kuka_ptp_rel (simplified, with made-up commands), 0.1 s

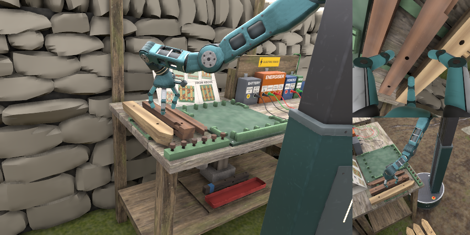R joints -53 46 50 -38 -112 -73, 433 362 73, 0 0 -100, -44 90 0, 84, tips 0 -50 152, 44 25 152, -44 25 152. Torso joints 701. Base. Camera -528 431 388, 93 -13 -35, -11 -99 6

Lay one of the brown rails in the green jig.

PTP_REL {A1 0.05, A2 0.09, A3 -0.42, A4 0.11, A5 0.14, A6 0.39}
